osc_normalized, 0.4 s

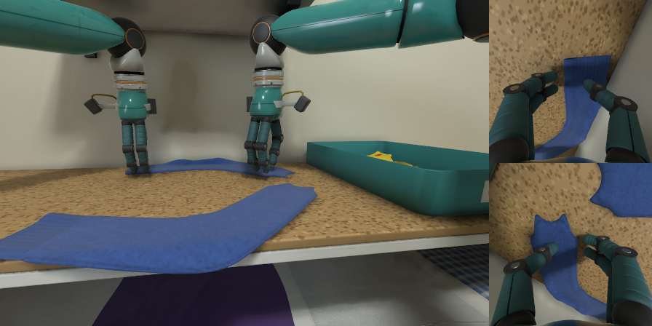R 620 -128 813, 6 -3 -100, -76 65 -6, 38, tips 0 -28 145, 12 27 147, -12 27 147. L 683 142 811, 16 1 -99, 98 14 16, 38, tips 0 28 146, 12 -27 147, -12 -27 147. Base. Camera 180 -14 898, 97 -14 -19, -15 -99 0

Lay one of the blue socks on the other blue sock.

[0.057, -0.004, -0.072, 0.005, 0.042, 0.000, 0.40, 0.000, 0.000, 0.000, 0.000, 0.000, 0.000, 0.000, 0.000, 0.000, 0.057, -0.005, -0.069, -0.003, 0.175, -0.011, 0.39, 0.000, 0.000, 0.000, 0.000, 0.000, 0.000, 0.000, 0.000, 0.000, 0.000, 0.000, 0.000]
